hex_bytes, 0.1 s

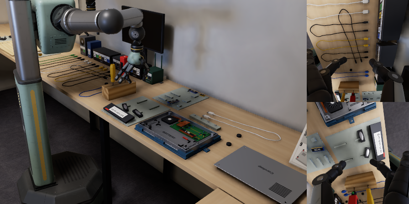R -69 572 1498, 0 100 -1, -88 0 -47, 59, tips 0 -39 145, 23 102 129, 0 38 146, -23 103 129. L -394 485 2117, 1 100 0, 84 -1 55, 56, tips 0 38 145, 23 -103 129, 0 -35 147, -23 -103 129. Base. Camera 1532, 1 42 91, 100 -2 0

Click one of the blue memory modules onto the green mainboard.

7F87F780080080080084E8008008008008008008008008008008008008078098058008008008F78008008008008008008008008008008008007216DA7E3
